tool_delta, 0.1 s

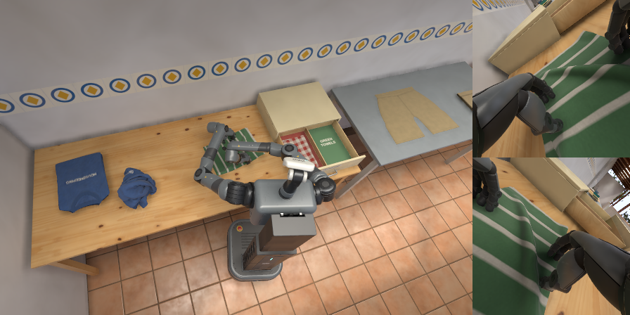R 158 1560 850, -2 100 3, 87 0 50, 48, tips 17 14 124, 26 79 124, 6 79 125, -15 79 121. L 68 1562 1019, 2 100 -2, -87 0 -50, 47, tips 17 -15 123, 26 -79 125, 6 -79 124, -15 -79 121. Base. Camera 2379, 7 87 49, 100 -8 0

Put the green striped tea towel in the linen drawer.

R500500503500500500501t500500500i500500500m500501499r500500500 L500500505500500500501t500500500i500500500m500500500r500500500
